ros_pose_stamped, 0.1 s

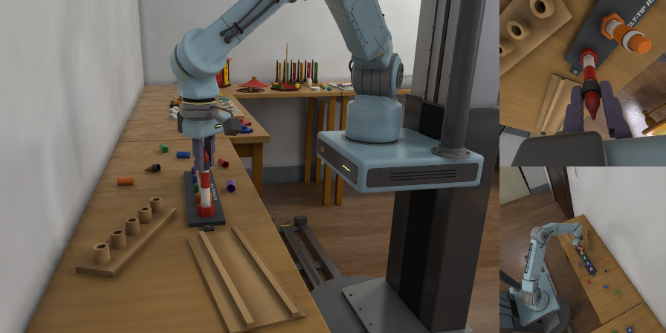R 554 316 120, 1 0 -100, -69 -72 -1, 20. Base. Camera 595 1098 361, -16 -94 -30, -99 17 0
pose: {position: {x: 0.5542, y: 0.3155, z: 0.1197}, orientation: {x: -0.929, y: 0.371, z: -0.002, w: 0.002}}
gripper: {position: 0.0200}
base: {forward: 0.0000, left: 0.0000, turn_left: 0.000}

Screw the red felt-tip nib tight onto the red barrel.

pose: {position: {x: 0.5568, y: 0.3121, z: 0.1187}, orientation: {x: -0.816, y: 0.578, z: 0.001, w: 0.001}}
gripper: {position: 0.0000}
base: {forward: 0.0000, left: -0.0001, turn_left: 0.000}
